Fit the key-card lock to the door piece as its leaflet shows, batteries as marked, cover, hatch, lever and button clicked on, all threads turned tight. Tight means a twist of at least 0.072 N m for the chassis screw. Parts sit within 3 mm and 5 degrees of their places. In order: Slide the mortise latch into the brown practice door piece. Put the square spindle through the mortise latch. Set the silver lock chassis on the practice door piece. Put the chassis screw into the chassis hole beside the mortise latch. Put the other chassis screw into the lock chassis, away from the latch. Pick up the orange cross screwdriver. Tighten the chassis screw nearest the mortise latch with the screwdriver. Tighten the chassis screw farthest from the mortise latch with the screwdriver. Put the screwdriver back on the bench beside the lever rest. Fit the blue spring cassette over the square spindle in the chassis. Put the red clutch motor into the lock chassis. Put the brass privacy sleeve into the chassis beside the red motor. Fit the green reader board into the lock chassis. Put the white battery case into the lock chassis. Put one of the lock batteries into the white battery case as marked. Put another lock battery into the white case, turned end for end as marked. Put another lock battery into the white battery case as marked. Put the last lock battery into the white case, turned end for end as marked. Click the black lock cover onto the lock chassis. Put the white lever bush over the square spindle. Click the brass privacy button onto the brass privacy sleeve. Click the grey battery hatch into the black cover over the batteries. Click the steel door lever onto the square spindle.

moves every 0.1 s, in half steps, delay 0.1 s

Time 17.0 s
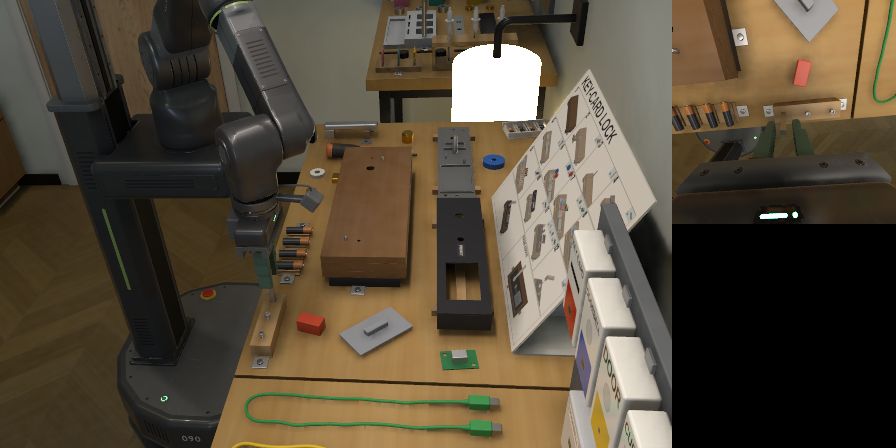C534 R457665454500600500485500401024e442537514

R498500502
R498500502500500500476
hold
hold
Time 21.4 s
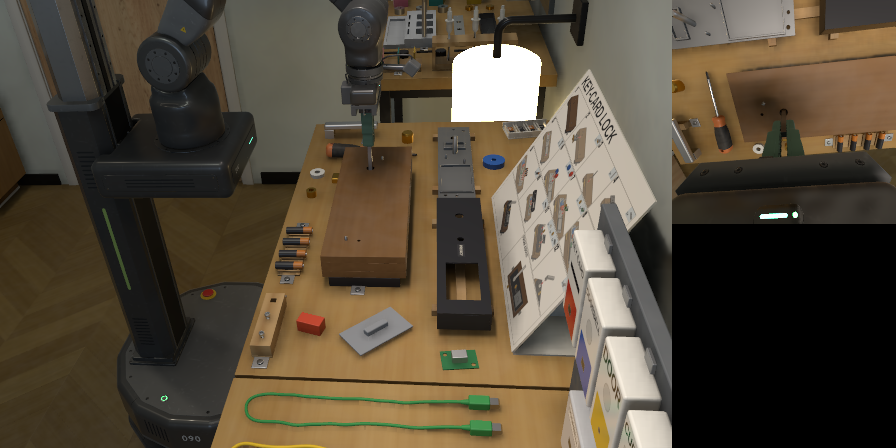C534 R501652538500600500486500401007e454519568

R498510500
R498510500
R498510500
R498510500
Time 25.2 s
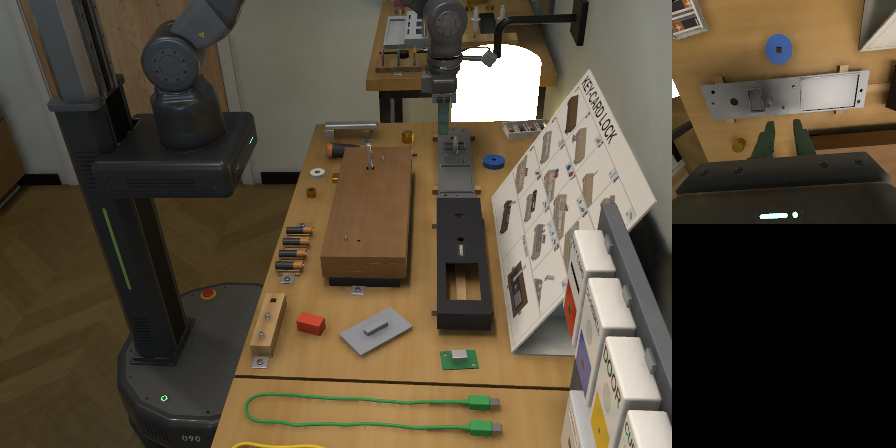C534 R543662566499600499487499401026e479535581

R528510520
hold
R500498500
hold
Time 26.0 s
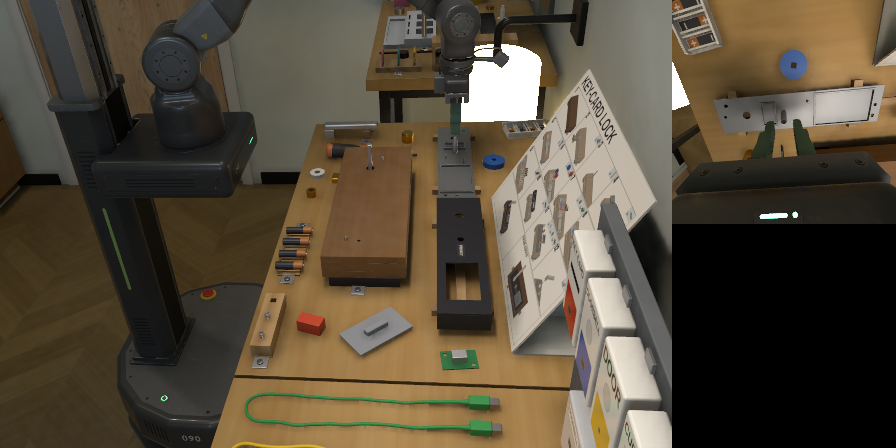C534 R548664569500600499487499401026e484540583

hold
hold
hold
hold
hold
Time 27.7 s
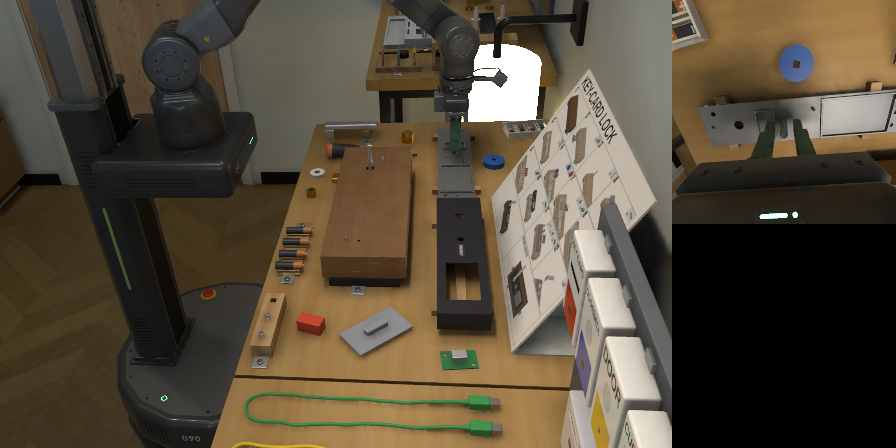C534 R548674569500600499487499401026e489546584

hold
R498500498502500500474
hold
R500500498500500500500
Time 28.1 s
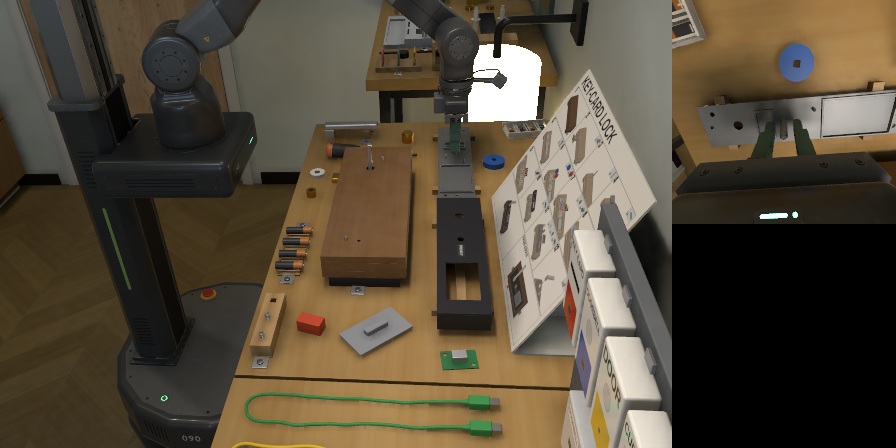C534 R548675569500600500487500401026e489546583

R500498500
hold
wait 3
R498492500
R496484499
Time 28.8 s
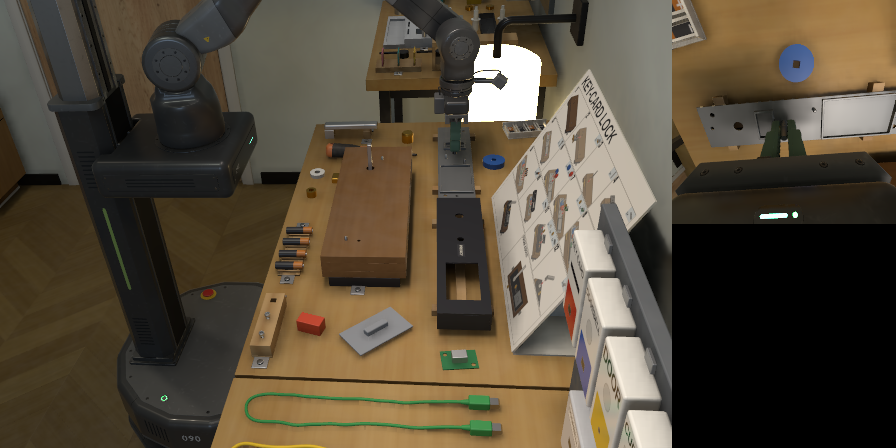C534 R548675569500600500487500401010e489546583

R488470490
R478456479
R461438462
R446430446
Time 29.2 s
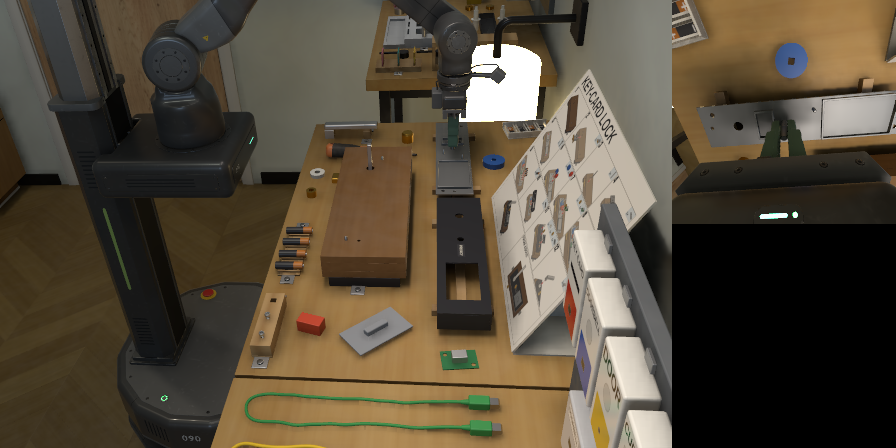C534 R546670567500600500487500401010e486542582

R432430432
R424436423
R420440420
R417446418
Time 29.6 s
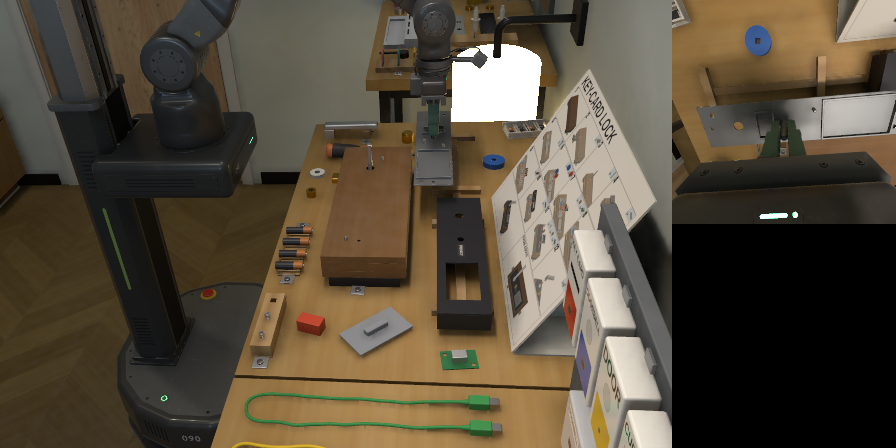C534 R535658556500600500487500401010e472530575

R417452418
R415458417
R415470415
R417484418
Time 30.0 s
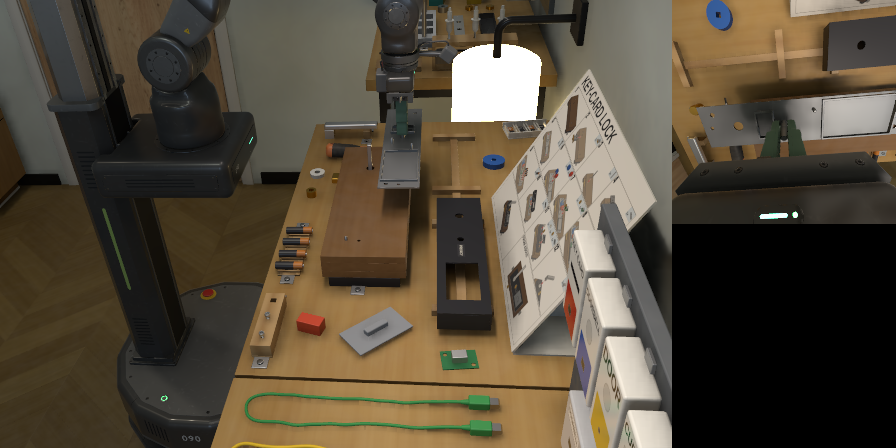C534 R515646537500600501487501401010e458521567

R432498430
R449506448
R468510469
R486508486
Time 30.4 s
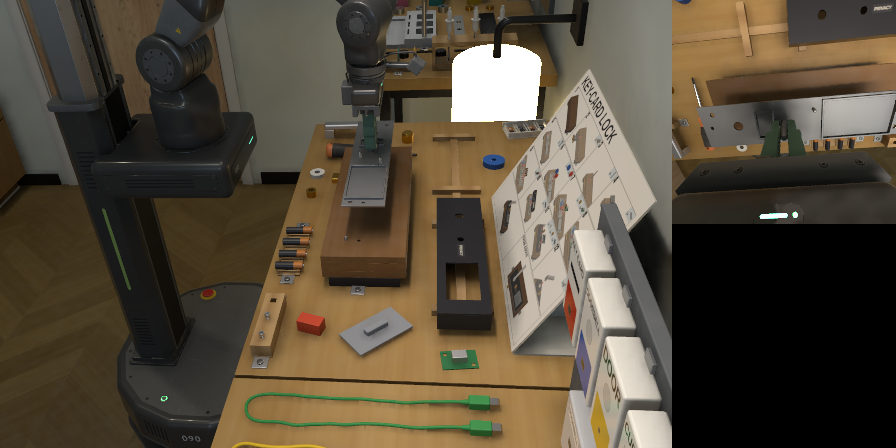C534 R501646522500600501487501401010e451519561

R495504497
hold
hold
hold
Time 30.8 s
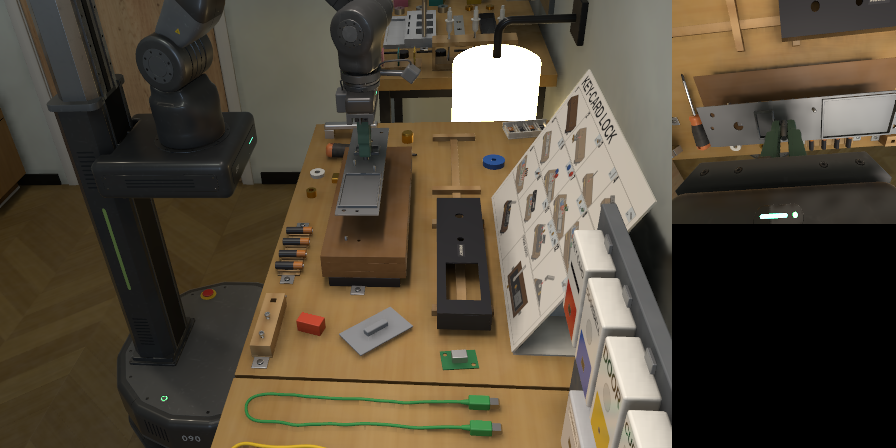C534 R499647520500600500487500401010e452519559

hold
hold
R498496502
R499496504498500500500
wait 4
R496500501
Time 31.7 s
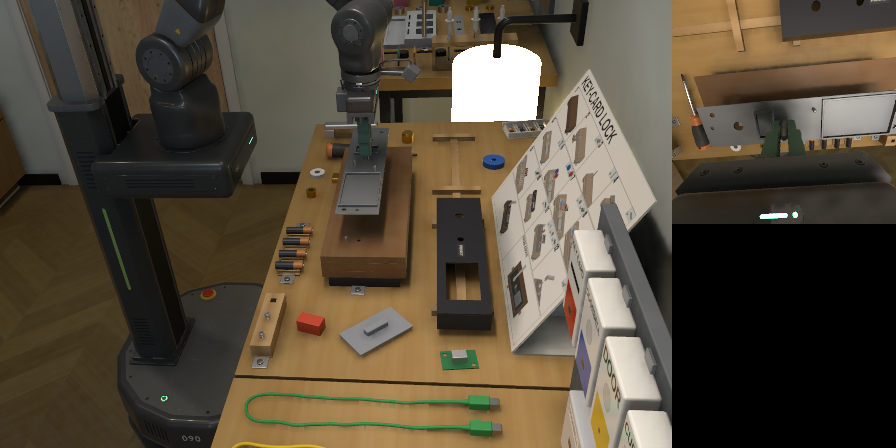C534 R499647521500600500487500401010e452519560

R496502501
R498504500
R498506500
R498508500
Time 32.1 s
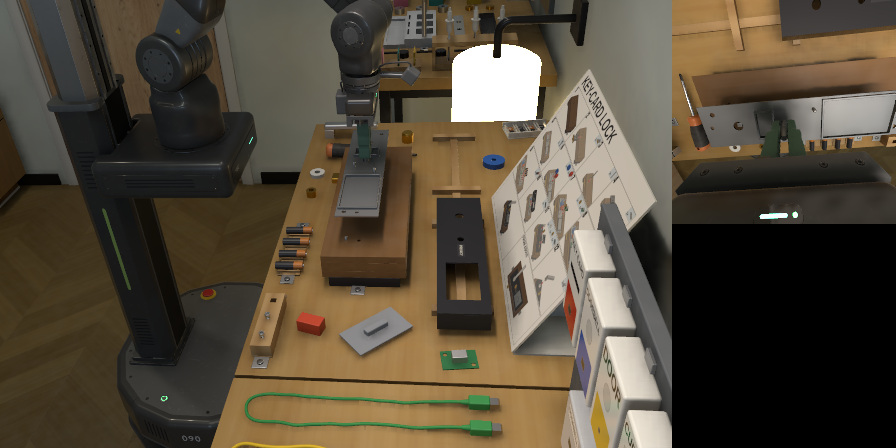C534 R499648520500600500487500401010e452520559

R498508500
R498508500
R498508502
R498508502
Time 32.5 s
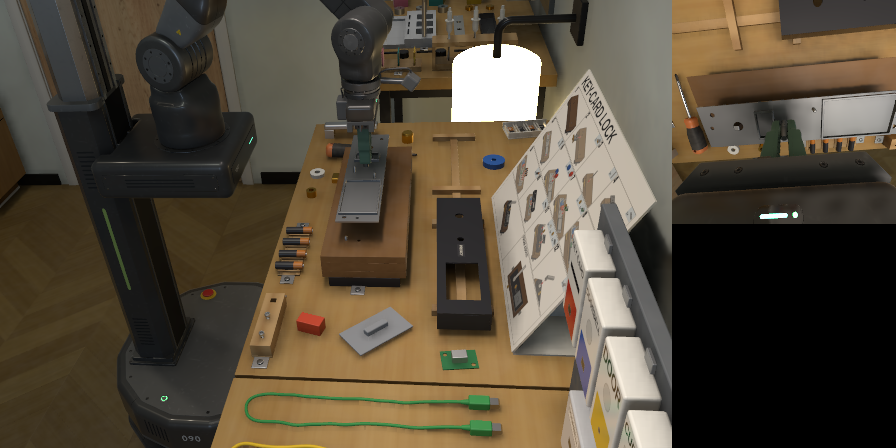C534 R499651520500600500487500401010e454521558

R498506502
R498506500
R498508500
R498508500
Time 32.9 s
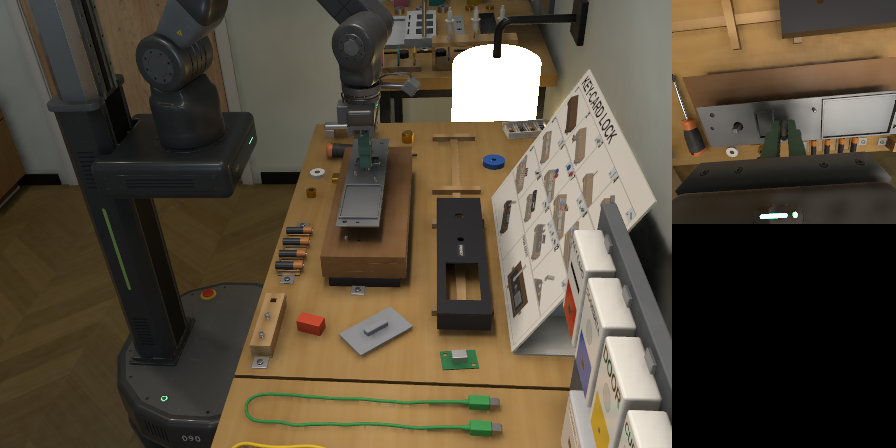C534 R499653520500600500487500401010e456522558

R498506500
R498506500
R498508502
R498508502
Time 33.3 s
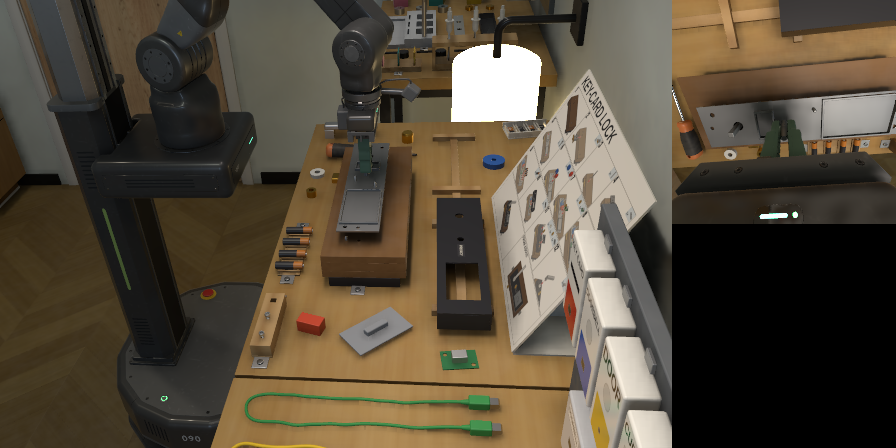C534 R499656520500600500487500401010e457523557

R498508502
R496506501
R498506500
R498508500
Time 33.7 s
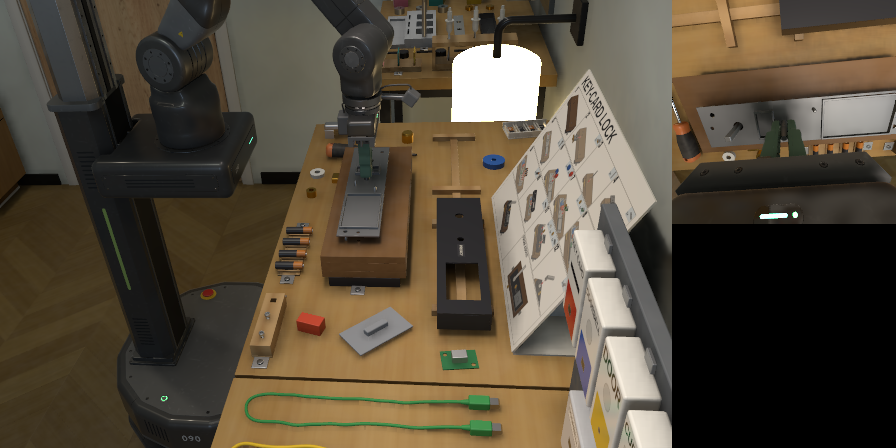C534 R499658520500600500487500401010e459524556

R498508502
R498508502
R498506500
R498506500
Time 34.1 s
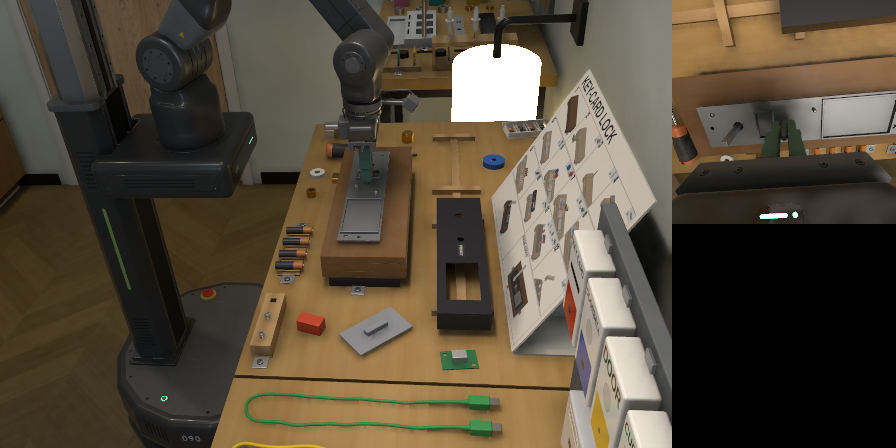C534 R499661520500600500487500401010e461525556

R498504500
hold
R498500500
hold
hold
R498496500
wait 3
R498498500500500500510
R498498500500500500508
hold
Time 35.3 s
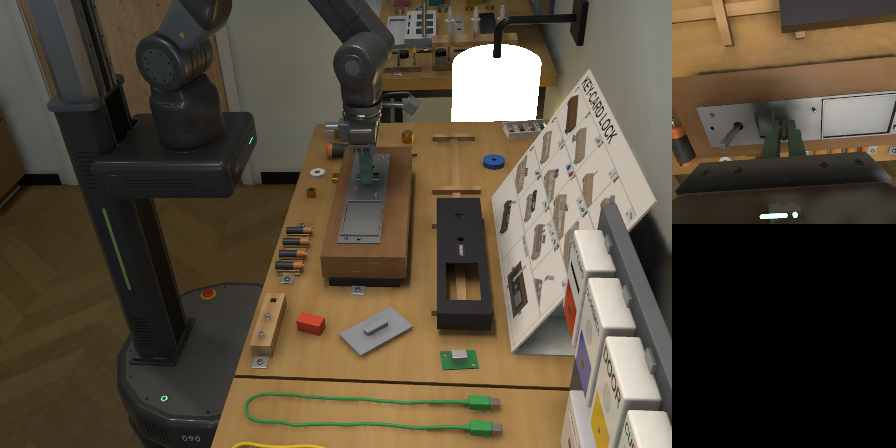C534 R499662520500600500487500401010e462526555

hold
hold
hold
R498496502
R498486502
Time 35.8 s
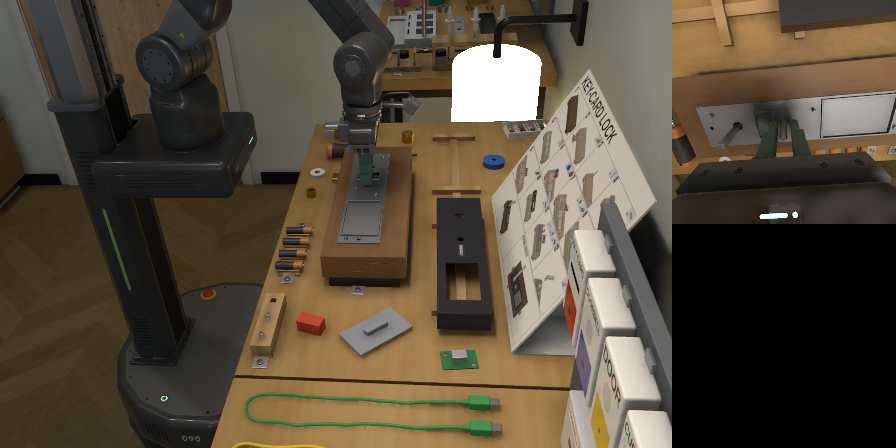C534 R499662520500600500487500401018e462526555

R498474502
R498464502
R496462501
R495470497
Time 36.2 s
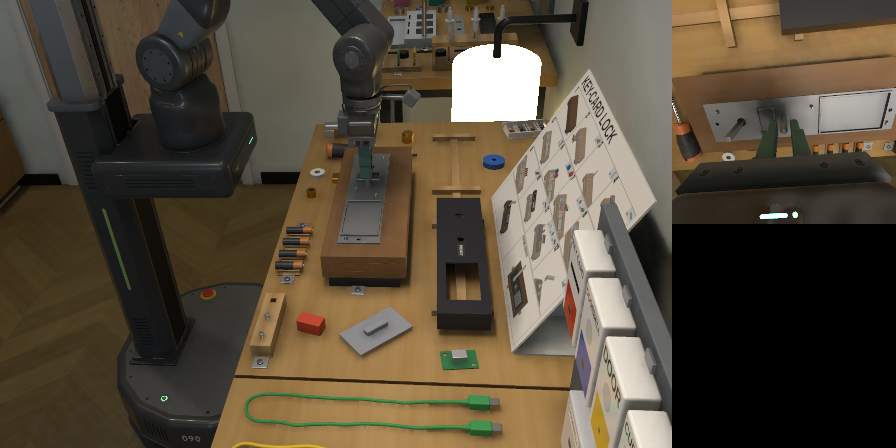C534 R499657520500600500487500401018e459524557

R489480486500500500507
R480484465
R466488441
R454498416
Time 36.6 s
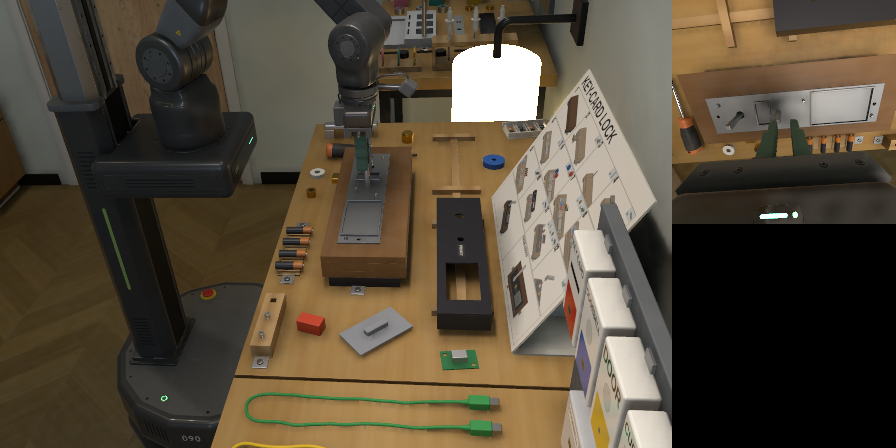C534 R497652517500600500487500401023e454521556

R443510402
R440518394
R438520393
R438522393
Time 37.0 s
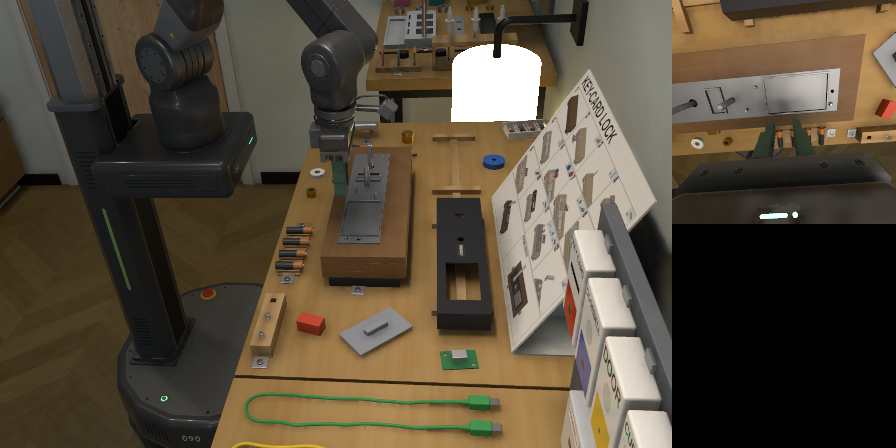C534 R486654497500600501487501401025e451524544

R439522392
R439522392
R439522392
R438522395
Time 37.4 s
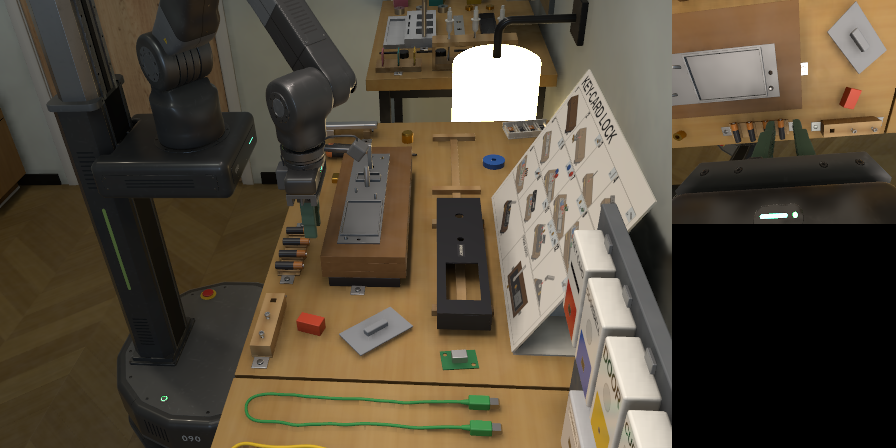C534 R473659474500600501487501401025e448530529

R440520398
R446518406
R455516422
R468510444
